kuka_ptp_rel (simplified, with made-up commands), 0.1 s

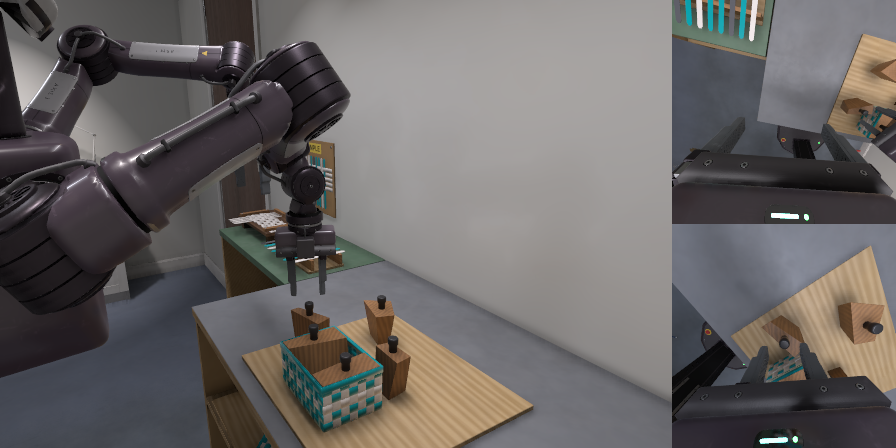R joints 119 11 -118 91 -67 27 -67, 494 -26 142, 0 0 -100, 83 -56 0, 44. L joints 145 26 -138 87 -78 48 134, 523 233 304, 0 0 -100, 0 -100 0, 110. Torso joints 672. Base. Camera 41 -721 508, 58 77 -28, 79 -61 -2

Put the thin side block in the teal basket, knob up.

R: PTP_REL {A1 -1.09, A2 -0.08, A3 -0.48, A4 -0.11, A5 0.70, A6 -1.04, A7 0.07}
R: GRIP(32.1)
L: PTP_REL {A1 0.04, A2 0.05, A3 0.02, A4 0.08, A5 -0.01, A6 -0.02, A7 0.03}
